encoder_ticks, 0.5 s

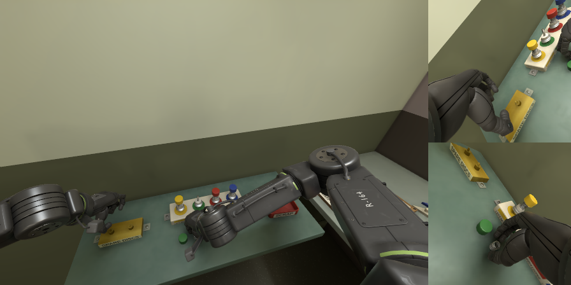R joints 84 35 -113 126 30 -65 88, 424 -41 776, 0 0 -100, 92 38 0, 25, tips 13 20 105, 20 58 105, 5 58 105, -8 34 55, -18 33 50. L joints 89 62 -96 128 58 -59 51, 471 167 886, 0 0 -100, -92 40 0, 24, tips 13 -14 91, 14 -65 92, 5 -37 62, -8 -34 55, -18 -32 50. Torso joints 635. Base. Camera 139 -23 1324, 80 -22 -56, -27 -96 0
3002,2446,758,3477,2388,1309,3044,25,13,20,105,20,58,105,5,58,105,-8,34,55,-18,33,50,3064,2758,959,3500,2706,1377,2627,24,13,-14,91,14,-65,92,5,-37,62,-8,-34,55,-18,-32,50,635,0,0,2048

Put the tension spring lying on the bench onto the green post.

3000,2445,757,3476,2385,1309,3045,13,13,27,105,20,52,105,5,52,105,-8,34,56,-17,33,50,3063,2758,959,3500,2706,1377,2627,24,13,-14,91,13,-65,92,5,-37,62,-9,-34,55,-18,-32,49,635,0,0,2048
